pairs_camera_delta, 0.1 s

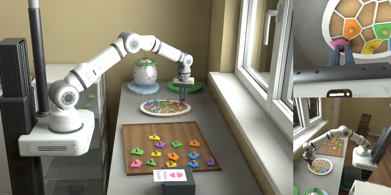R 203 6 2123, -1 94 35, -99 -7 16, 11. Camera 809, 0 -94 -35

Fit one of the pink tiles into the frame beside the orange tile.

position x=-1 y=+12 z=+3 grip=-11
